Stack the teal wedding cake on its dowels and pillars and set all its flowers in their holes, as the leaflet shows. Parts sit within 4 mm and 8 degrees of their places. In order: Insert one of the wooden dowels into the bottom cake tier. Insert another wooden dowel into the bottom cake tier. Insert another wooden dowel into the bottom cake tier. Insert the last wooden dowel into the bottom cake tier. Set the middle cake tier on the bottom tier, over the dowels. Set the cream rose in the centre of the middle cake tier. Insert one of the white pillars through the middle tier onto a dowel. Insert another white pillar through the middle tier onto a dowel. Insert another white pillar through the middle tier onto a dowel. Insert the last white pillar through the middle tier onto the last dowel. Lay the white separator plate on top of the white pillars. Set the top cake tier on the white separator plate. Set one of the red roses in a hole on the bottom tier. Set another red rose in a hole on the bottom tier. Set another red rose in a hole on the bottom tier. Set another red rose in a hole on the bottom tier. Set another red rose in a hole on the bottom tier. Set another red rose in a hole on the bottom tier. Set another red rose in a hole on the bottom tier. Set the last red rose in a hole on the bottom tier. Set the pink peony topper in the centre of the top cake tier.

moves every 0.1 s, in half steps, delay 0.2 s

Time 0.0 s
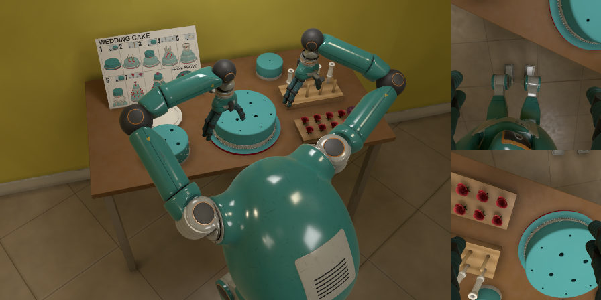C550 R571781553500600501418500443126t500425646i512574647m488574647e637750533 L501780513500600500582500557126t500575645i512426647m488426647e438732473

hold
R500494500 L500494500e498506506
R501478498e499490504 L501478498e499508515
R501460498502500501500e498480508 L501462498502500501500e501502515
R500450500e496470505 L500452500e504492514
R502452501e497464503 L500452500e507486511
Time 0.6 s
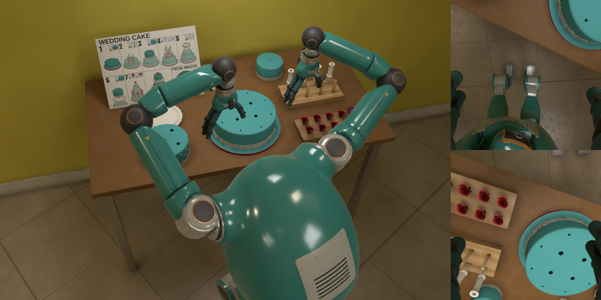C550 R571777553499600501418500443126t500425646i512574647m488574647e637749533 L501776512500600500582500557126t500575645i512426647m488426647e438733474

R500462500e498462499 L499462502e506488508
R499478502e500468500 L499480502498500499500e503496509
R499496502498500499500e499486502 L499498502e501508509
Re499500502
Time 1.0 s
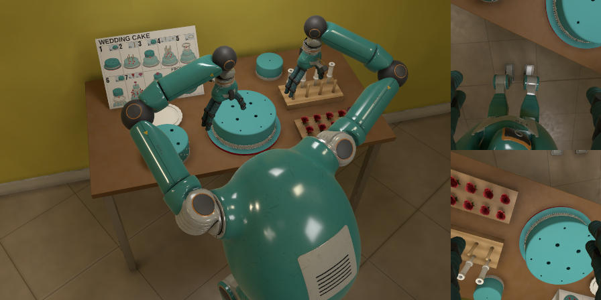C550 R571768553499600501418500443126t500425646i512574647m488574647e636741534 L501767513500600501582500557126t500575645i512426647m488426647e439730476

L498502499
hold
hold
hold
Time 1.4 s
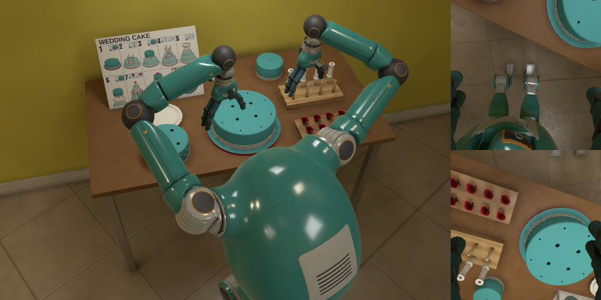C550 R571768553499600500418500443126t500425646i512574647m488574647e637740534 L501767513500600500582500557126t500575645i512426647m488426647e439731477

R499500502503500499500
R496500505504498499500
R493502508508498501500
R490504511510496501500
R487504515514494502500
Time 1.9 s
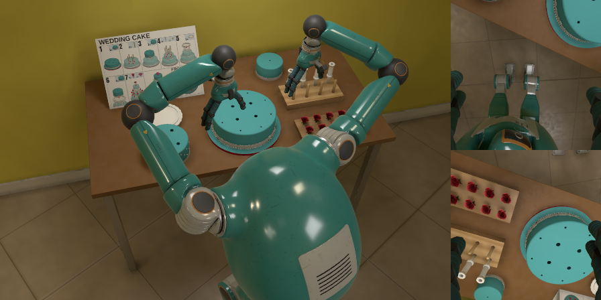C550 R571768554500600502418501443126t500425646i512574647m488574647e636740534 L501767513500600500582500557126t500575645i512426647m488426647e439731477

R483502520516492503500
R480502523520490502500
R477502526525488502500
R474500527528486503500
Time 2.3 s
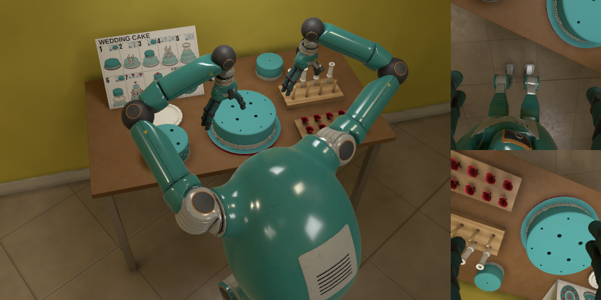C550 R568769557498599512420505440126t500425646i512574647m488574647e636739534 L501767513500600500582500557126t500575645i512426647m488426647e439731477

R471496531530484504500
R469490532533482502500
R464486534537478502500
R460482533541474503500
